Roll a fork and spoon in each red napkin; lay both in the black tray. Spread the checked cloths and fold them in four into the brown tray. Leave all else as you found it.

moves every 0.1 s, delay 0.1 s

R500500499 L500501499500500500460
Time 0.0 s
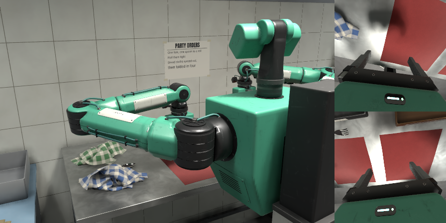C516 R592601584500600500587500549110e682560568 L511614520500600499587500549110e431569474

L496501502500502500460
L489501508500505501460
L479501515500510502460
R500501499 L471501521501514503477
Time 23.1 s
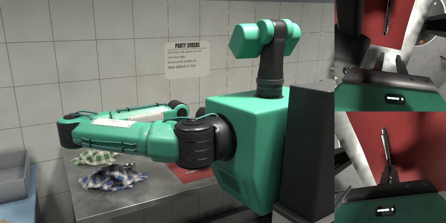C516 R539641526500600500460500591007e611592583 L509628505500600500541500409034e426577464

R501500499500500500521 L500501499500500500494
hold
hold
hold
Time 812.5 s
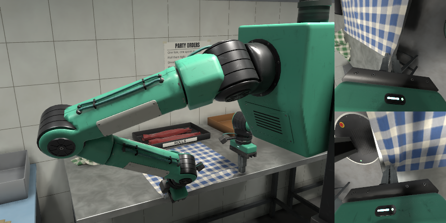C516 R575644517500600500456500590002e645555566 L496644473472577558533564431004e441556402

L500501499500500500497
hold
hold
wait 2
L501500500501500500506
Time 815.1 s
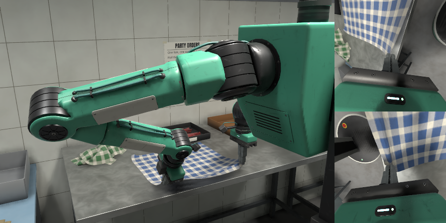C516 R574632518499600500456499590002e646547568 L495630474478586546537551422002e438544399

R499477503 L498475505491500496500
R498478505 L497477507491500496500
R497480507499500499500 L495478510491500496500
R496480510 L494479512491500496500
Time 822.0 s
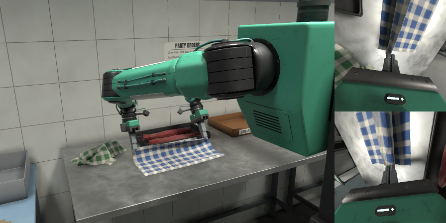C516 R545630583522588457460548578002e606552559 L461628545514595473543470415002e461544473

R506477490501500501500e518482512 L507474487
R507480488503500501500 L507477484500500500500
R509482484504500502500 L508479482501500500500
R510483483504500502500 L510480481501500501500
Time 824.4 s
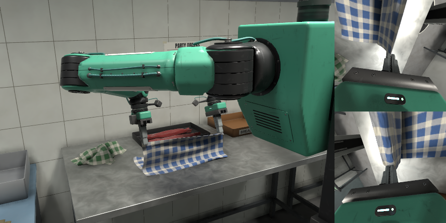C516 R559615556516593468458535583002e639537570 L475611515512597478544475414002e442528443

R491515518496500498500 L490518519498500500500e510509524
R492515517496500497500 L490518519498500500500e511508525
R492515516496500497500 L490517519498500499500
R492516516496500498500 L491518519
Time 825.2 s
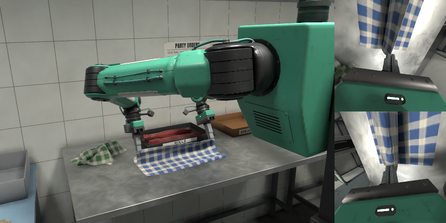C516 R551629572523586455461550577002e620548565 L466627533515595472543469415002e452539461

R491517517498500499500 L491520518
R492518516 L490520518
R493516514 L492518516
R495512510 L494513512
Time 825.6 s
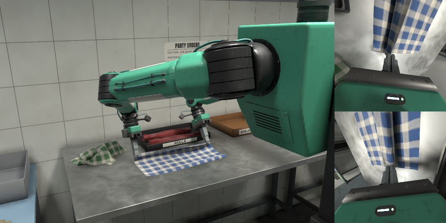C516 R547636580524585452462553575002e607554559 L462636541515595472543469415002e459546470

R497507506 L497508507
L499504503
L500501500
hold
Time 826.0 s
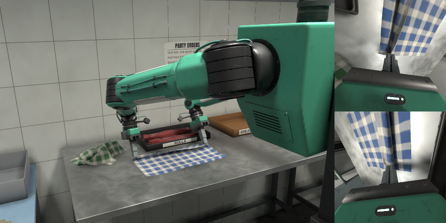C516 R546639582524585453461553576002e600557554 L461639544514595473543469415002e464549474

hold
hold
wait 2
R499501503502500501500 L499502502
R497503507504500502500 L497505505
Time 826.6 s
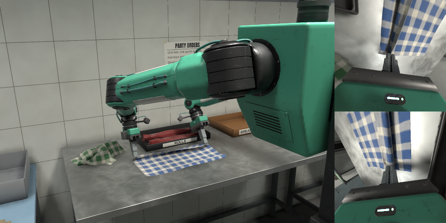C516 R546639582524585453461553576002e600557554 L460639544514595473543469415002e464549474

R496504508504500502500 L497506507501500501500
R496504508504500502500 L497505508
R496504508504500502500 L496505508
R497503508504500502500 L497505507
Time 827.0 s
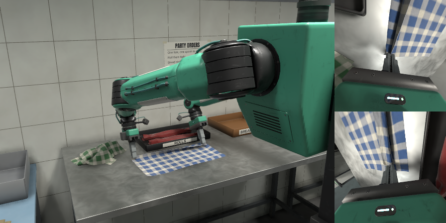C516 R544640586522588458460548578002e598557553 L459641547514595473544470415002e468551478

R499502504 L498503503
R500500501502500501500 L500501500
hold
R502500499500500500500
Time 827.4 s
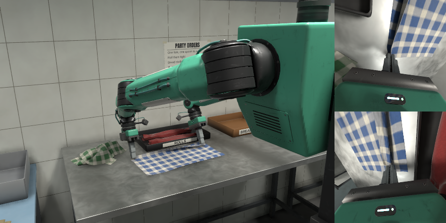C516 R543641588520590462459543580002e597557552 L458642550513595474543470415002e472553481

hold
hold
hold
R501500499
R501500499500500500518 L501500499501500500516
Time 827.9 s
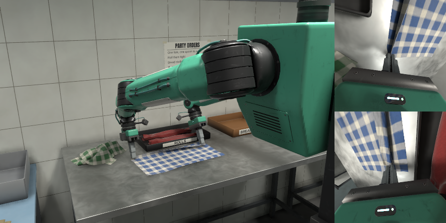C516 R543641588520590461459544580002e597557552 L458642550513595474543470415002e472553481

hold
hold
L501500499
hold
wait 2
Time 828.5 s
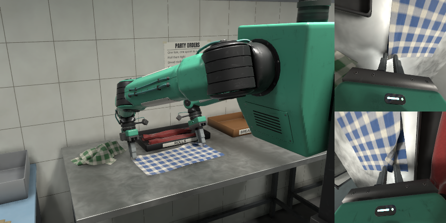C516 R543641588520590461459544580020e596557552 L458642550514596474543471415018e471553480

R499499502503500502500 L499499501502500501500
R497498507507500504500 L498497504504500503500
R495495511511500506500 L497494507507500504500e490489494
R494493512513500507500 L496492509510500505500e485485490
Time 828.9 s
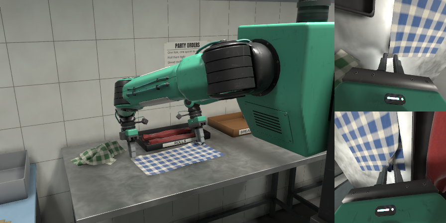C516 R541640591517593467458537583020e600556554 L457641551511597478544476414018e469552479

R494488511514500507500e525479517 L495487507512500506500
R496486507514500507500e525477517 L497485505512500506500
R497486504511500506500 L498485503511500505500
R499490503508500505500 L500489502508500504500
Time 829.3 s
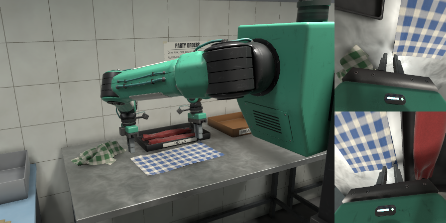C516 R539635595507599487455515588020e611547562 L455636554503600495545494411018e461544473

L500494501
R501499500
R500501499500500500500
hold
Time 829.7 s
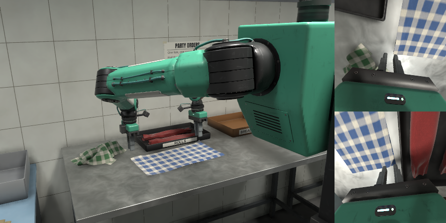C516 R539633596504600492455509589020e615544564 L455633555500600500545500411018e458542469

R501500498500501500530 L502500499500501500532
R501500494501504500500 L504500501500504500500
R501499489501508500500 L508499502500508500500
R500498482501512500500 L513498504500513500500
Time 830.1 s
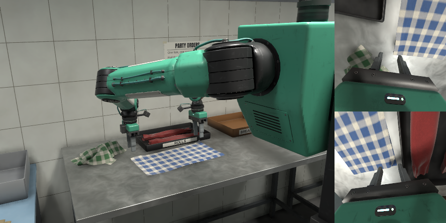C516 R538633595504600493457508590045e616544564 L455633555500600500543500410043e458542469

R500498478502516500500 L516497505501516500500
R500498476502518500500 L517497505501517500500
R499497476502518500500e504492503 L517497505500518500500
R499497476502518500500 L517497506500518500500
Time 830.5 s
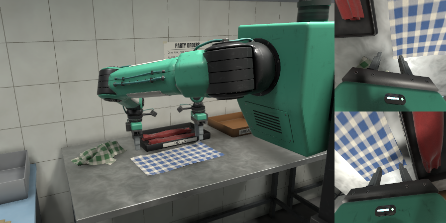C516 R538632585502600495482505598050e619542566 L462632558500600500519500402050e459542471

R500497476502518500500 L517498506500518500500e507497509
R500497476502518500500 L518497505500518500500
R500498476502518500500 L518497505500518501500
R499499475502518500500 L518499505500518500500
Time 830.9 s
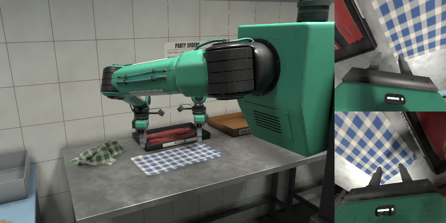C516 R537630575501600498509502600050e621539567 L470631560500600500491500400050e461540474

R497499475502518500500 L517500507500518500500
R495501475501518500500 L518501507500518500500
R493503474501518500500e489500497 L519502507501518500500
R492504473501519500500e487501496 L519503508501518500500
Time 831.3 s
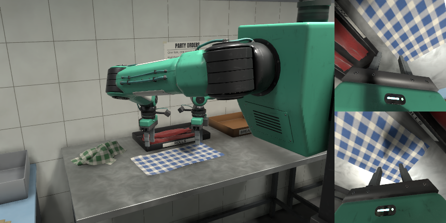C516 R535630564500600500535500594050e620538567 L477631563500600500464500407050e464541477

R490504473500518500500e486503495 L519504508500518500500
R489506472500518500500e484506494 L520506509500518500500
R488507472500518500500e485506494 L520507510500518500500
R487507472500518500500 L520507510500518500500
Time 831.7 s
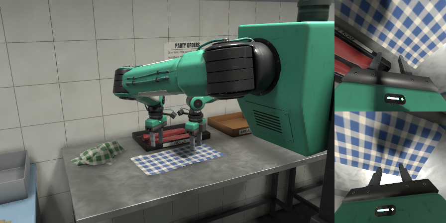C516 R531632554500600500557499582050e614539565 L485632567500600500443500418050e469543481

R487507472500519500500 L521507510500518500500
R487507472500519500500 L521508509501518500500e517504514
R488507473500517500500 L520507509501518500500
R490506478501514500500 L515505508500514501500
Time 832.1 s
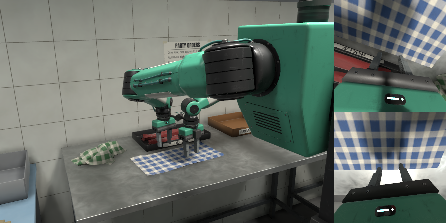C516 R524635541501600500579500561050e607542561 L494636572500600500421500439050e476546487

R493505484501510501500 L511504505500510500500
R497502491500506501500 L507502502
R500501496
hold
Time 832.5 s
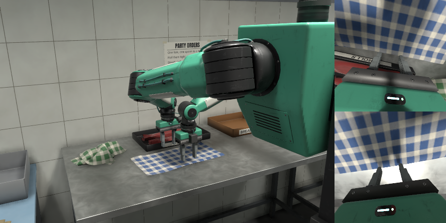C516 R521637536500600500587500550050e602545559 L498637574501600500414500449050e480547489

hold
R501503500 L500503499
R501506500 L500506498
R500509499 L501509497
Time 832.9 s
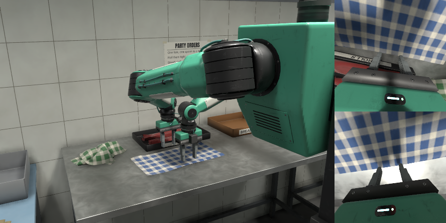C516 R521637535500600500586500550050e602545559 L498637574501600500414500449050e480547489

R500510498 L501510497
R501511499 L501511497
R501512499 L501511497
R500510499e496503497 L501510497
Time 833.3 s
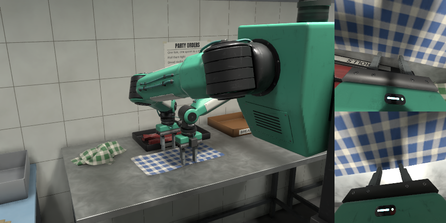C516 R521642535500600500586500550050e602548558 L498642573501600500414500449050e481550489

R500507499 L500507498
hold
R501502499
L501503499
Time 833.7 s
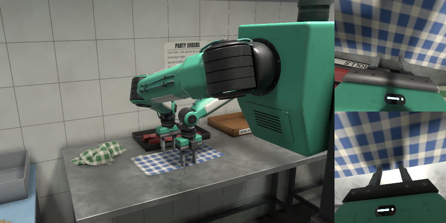C516 R521644535500600500586500550050e601549557 L498644573500600500414500449050e482551489

hold
R501502499500500499497 L501502499500501500497
L500502499500501500496
R501502500500500500497 L500502499500500500500
R501502500 L501502499500500500497
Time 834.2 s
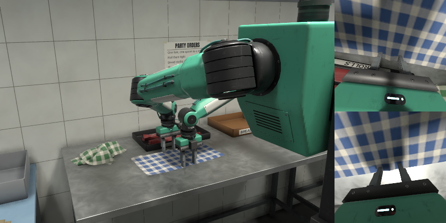C516 R521644535500600500586500550044e601549557 L498644572500600500414500450046e482551489

R501502500500500500497
L501502499500500500497
R501502499500500499497
L500502499500500500497
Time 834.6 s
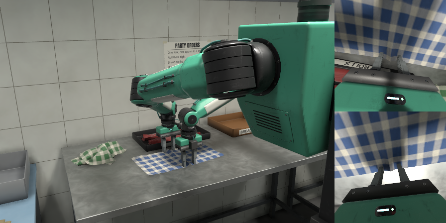C516 R521644535500600500586500550038e601549558 L498644572500600500414500450040e482551489

R500502499500500500497
L501502499500500500497
R501502500500500500497
L501502499500500500497
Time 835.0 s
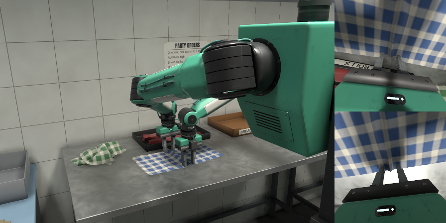C516 R521644535500600500586500550032e601549557 L498644572500600500414500450035e482551489

R501502499500500500497
L500503499500500500497
R501502499500500499497
L500503499500500500497
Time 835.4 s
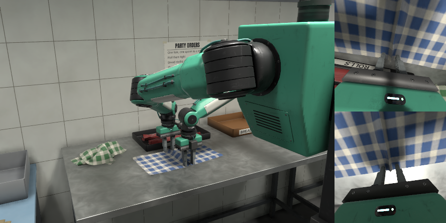C516 R521644535500600500586500550027e601549557 L498644573500600500414500450029e482551489

R500502500500500500497
L501502499500500500497
R501502500500500500497
L501503499500500500497
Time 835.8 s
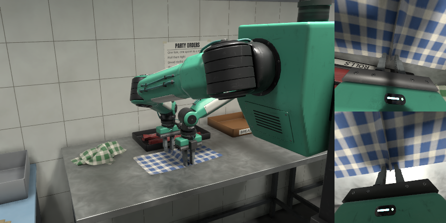C516 R521644535500600500586500550021e601549557 L498644572500600500414500450023e482551489

R501502499500500500497
L501502499500500500497
R501502500500500500497
L500503499500500500497
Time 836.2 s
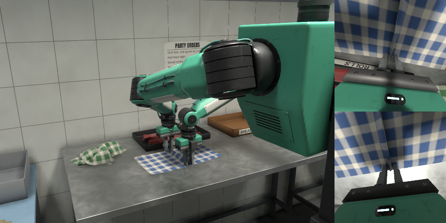C516 R521644535500600500586500550016e601549557 L498644573500600500414500450018e482551489

R501502500500500499497
L501502499500500500497
R500502499500500500497
L500503499500500500497
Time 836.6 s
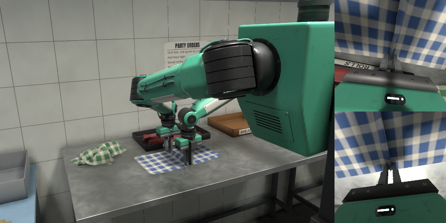C516 R521644535500600500586500550011e601549557 L498644573500600500414500450013e482551489

R501502500500500500497
L500502498500500500497
hold
L501503499500500500497
